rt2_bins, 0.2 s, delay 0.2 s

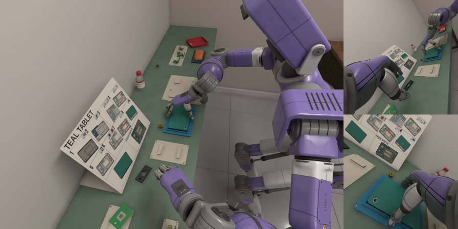R 504 -18 33, 1 7 -100, 100 2 1, 96, tips 15 -12 123, 21 105 125, 4 106 125, -12 106 122. L 454 368 147, 29 -29 -91, -64 64 -41, 51, tips 16 -14 125, 21 -80 125, 4 -80 125, -12 -80 122. Base. Camera 385 618 714, 17 -67 -72, -97 -22 -2

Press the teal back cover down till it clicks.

0 143 137 137 128 96 175 0 128 128 128 128 128 128 128 128 128 128 128 128 128 128 128 128 128 128 118 128 128 128 128 128 128 128 128 128 128 128 128 128 128 128
